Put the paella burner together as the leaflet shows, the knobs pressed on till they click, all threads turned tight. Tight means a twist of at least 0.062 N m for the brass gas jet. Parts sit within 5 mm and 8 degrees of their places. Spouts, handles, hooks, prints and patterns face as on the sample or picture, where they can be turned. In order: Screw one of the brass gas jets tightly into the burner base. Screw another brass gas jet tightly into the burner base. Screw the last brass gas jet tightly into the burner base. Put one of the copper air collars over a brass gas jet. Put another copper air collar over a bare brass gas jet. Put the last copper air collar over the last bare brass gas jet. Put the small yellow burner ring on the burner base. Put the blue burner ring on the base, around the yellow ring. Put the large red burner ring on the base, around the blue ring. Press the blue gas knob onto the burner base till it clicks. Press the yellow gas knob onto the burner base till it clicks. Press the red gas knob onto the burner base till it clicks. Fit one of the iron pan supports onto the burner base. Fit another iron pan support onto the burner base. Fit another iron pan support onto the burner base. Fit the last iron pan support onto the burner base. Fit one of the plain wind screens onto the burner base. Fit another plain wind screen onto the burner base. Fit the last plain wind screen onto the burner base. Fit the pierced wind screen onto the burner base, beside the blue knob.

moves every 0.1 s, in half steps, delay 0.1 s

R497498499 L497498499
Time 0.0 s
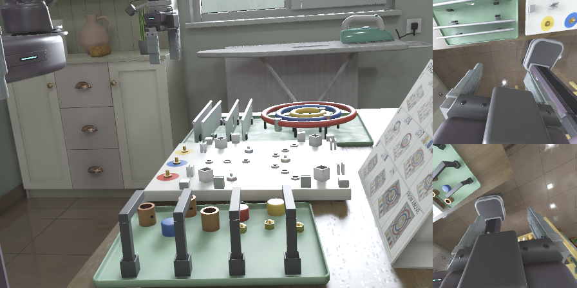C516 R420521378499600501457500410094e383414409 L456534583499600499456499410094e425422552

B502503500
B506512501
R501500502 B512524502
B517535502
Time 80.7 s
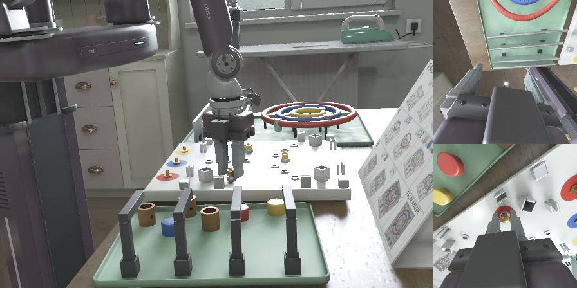C516 R495583483499600500405499532025e473460480 L502534623499600499458499409094e471423591

R497498499502390499500
R497498499500392500500
R497498499499392498500
R497498499500390500500
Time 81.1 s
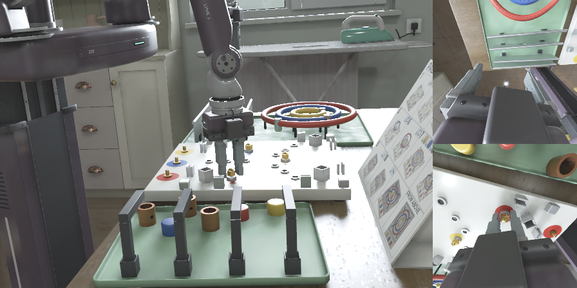C516 R495583483499600500412499452025e473460480 L502534623499600499458499409094e471423591

R497500499500390500500
R497500499502392499500
R497498499500392500500
R500498500500392500500
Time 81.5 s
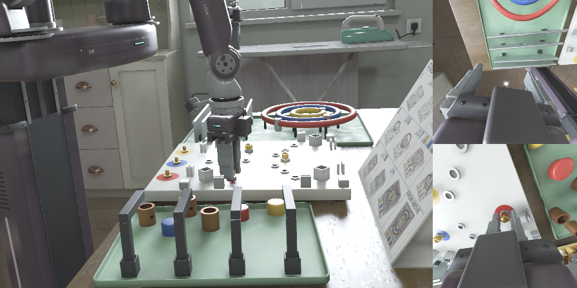C516 R494583483499600500476500403025e473460480 L502534623499600499458499409094e471423591

R500498500500390500500
R497498499500390500500
R497498499502390499500
R497498499502390499500
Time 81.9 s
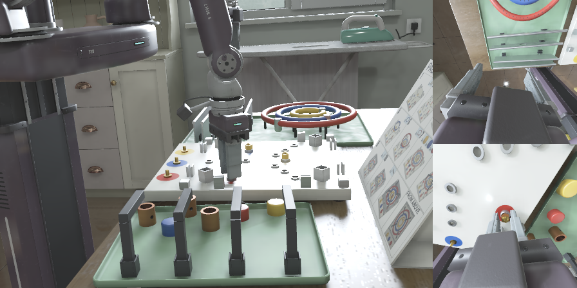C516 R495583483499600500556501417025e473460480 L502534623499600499458499409094e471423591

R499498498499392498500
R497498499499392498500
R497498499500392500500
R497498499500390500500
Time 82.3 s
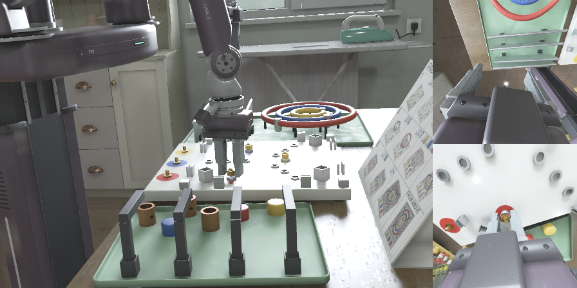C516 R495583483499600500599501485025e473460480 L502534623499600499458499409094e471423591

R497498499500390500500
R497498499502392499500
R497498499502400499500
R497498499499414498500
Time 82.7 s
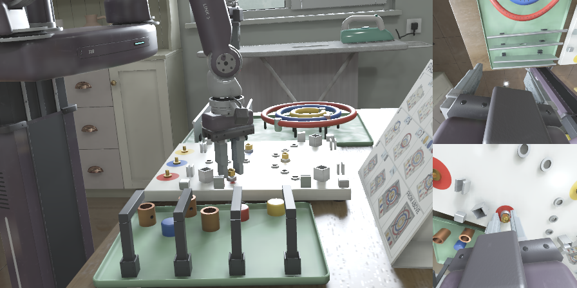C516 R495583483499600501580501561025e473460480 L502534623499600499458499409094e471423591

R497500499499448498500
R499500498500482500500
R499498498
hold
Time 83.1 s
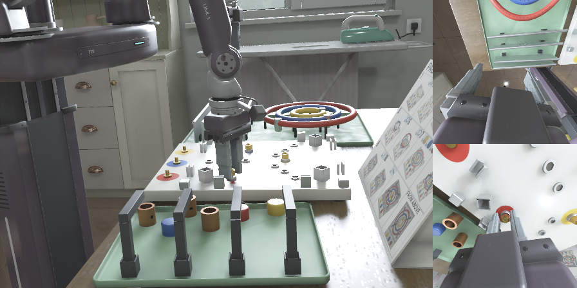C516 R495583483499600500563501578025e472460480 L502534623499600499458499409094e471423591

R497498499500502500488
hold
hold
hold
hold
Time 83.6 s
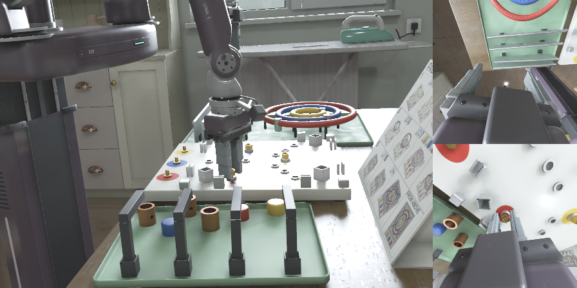C516 R495583483499600500563501577015e472460480 L502534623499600499458499409094e471423591

hold
R497498499502506499500
R497498499500536500500
R497498499500572500500
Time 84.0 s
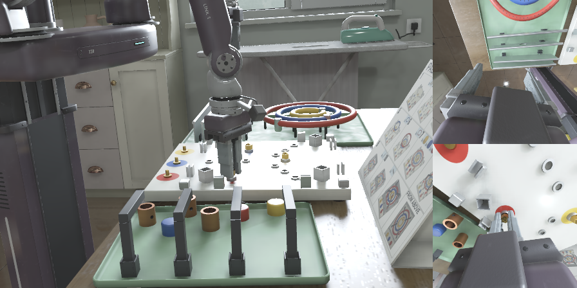C516 R495583483499600500567500574015e472460480 L502534623499600499458499409094e471423591

R497498499500596500500
R497500499500606500500
R497500499500608500500
R497500499500610500500
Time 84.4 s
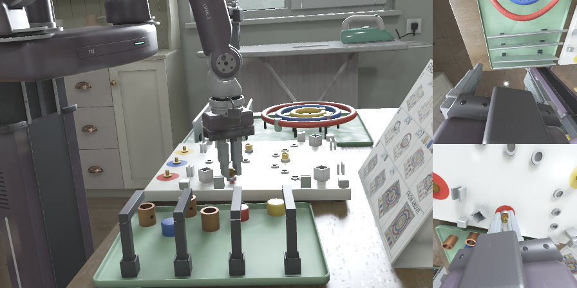C516 R495583483499600500599501510015e473460480 L502534623499600499458499409094e471423591

R497500499500608500500
R497500499500608500500
R497500499500610500500
R496500500501610502500
